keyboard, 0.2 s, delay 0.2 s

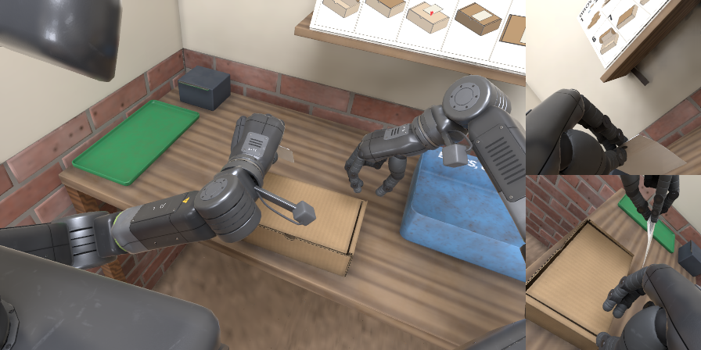R 218 468 486, 0 100 0, -93 0 37, 24, tips 15 27 124, 23 66 125, 6 66 125, -10 40 66, -22 39 60. L 35 413 541, 13 63 77, -24 77 -59, 0, tips 15 -39 124, 23 -49 125, 6 -51 125, -10 -43 56, -22 -41 51. Base. Camera 614, 3 68 74, 100 -4 0

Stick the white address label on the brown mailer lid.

R> d1 L> d28 f8 s17 index 0 1 -1 middle 0 1 0
